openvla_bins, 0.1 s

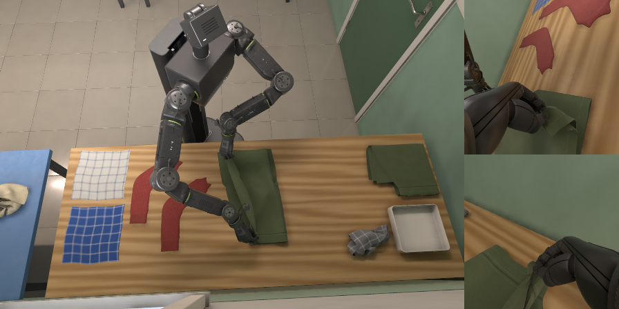R 97 361 1330, 51 30 81, 23 86 -46, 0, tips 16 42 101, 19 52 106, 4 43 103, -10 42 102, -23 43 92. L -20 -6 1473, 26 35 90, 41 -88 23, 0, tips 14 -40 102, 18 -51 106, 3 -49 106, -11 -43 102, -23 -44 92. Base. Camera 2217, 0 -38 -92

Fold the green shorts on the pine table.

126 130 132 127 129 127 0 128 128 128 128 128 128 128 128 128 128 128 128 128 128 128 124 130 133 128 128 128 0 128 128 128 128 128 128 128 128 128 128 128 128 128 128 128 128 128 128
